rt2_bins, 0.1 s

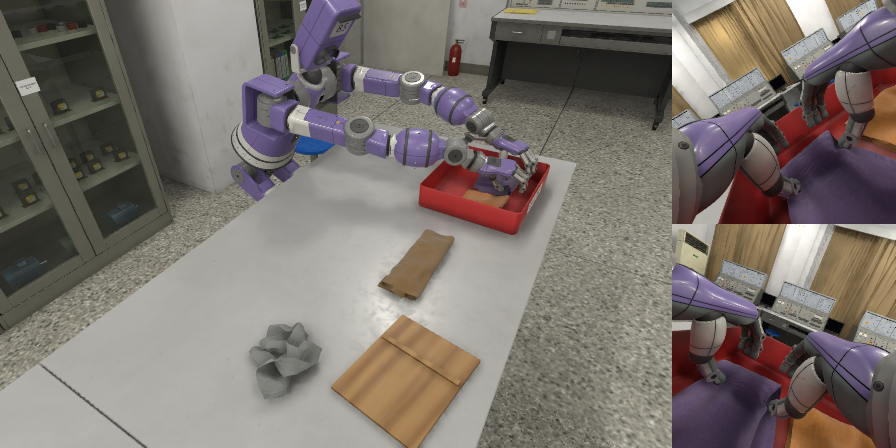R 844 14 841, 38 32 -87, 90 10 43, 45, tips 15 16 124, 21 75 125, 4 75 125, -12 75 121. L 847 95 839, 41 -16 -90, -88 18 -43, 49, tips 15 -11 124, 21 -75 125, 4 -75 125, -13 -76 122. Base. Camera 1012 -1228 1543, -45 68 -59, 85 53 -4

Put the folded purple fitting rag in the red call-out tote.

0 128 128 131 128 128 128 144 128 128 128 128 128 128 128 128 128 128 128 128 128 128 131 128 128 128 123 128 126 129 128 128 128 128 128 128 128 128 128 128 128 128
